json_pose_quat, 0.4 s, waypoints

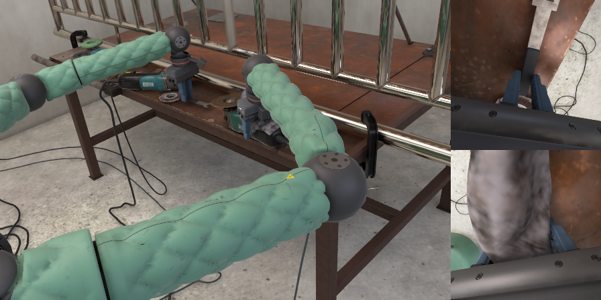R 901 68 37, 12 22 -97, 95 -30 5, 64. L 946 454 28, 0 0 -100, -100 -9 0, 18. Camera 81 -756 678, 55 66 -51, 72 -69 -11
{"right": {"position": [0.901, 0.068, 0.037], "rotation": [0.053, -0.798, -0.590, -0.114], "gripper": 0.064}, "left": {"position": [0.946, 0.454, 0.028], "rotation": [0.001, 0.740, -0.673, 0.001], "gripper": 0.018}}

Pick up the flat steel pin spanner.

{"right": {"position": [0.901, 0.066, 0.039], "rotation": [0.052, -0.801, -0.586, -0.113], "gripper": 0.055}, "left": {"position": [0.933, 0.446, 0.029], "rotation": [0.001, 0.830, -0.558, 0.001], "gripper": 0.000}}
